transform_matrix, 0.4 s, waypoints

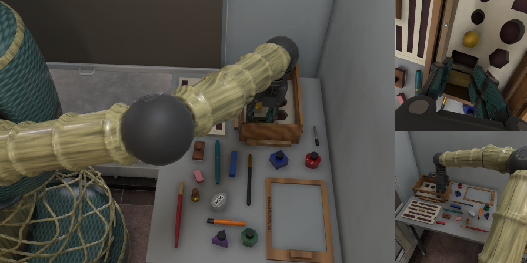R 738 31 63, -12 0 -99, 99 -6 -12, 43. Camera 591 -820 1074, -2 62 -78, 100 1 -1
matrix: 0.059 0.991 -0.121 0.738 0.998 -0.059 0.004 0.031 -0.003 -0.121 -0.993 0.063; gripper: 0.043

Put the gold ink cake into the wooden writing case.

matrix: 0.059 0.991 -0.121 0.738 0.998 -0.059 0.004 0.031 -0.003 -0.121 -0.993 0.048; gripper: 0.033
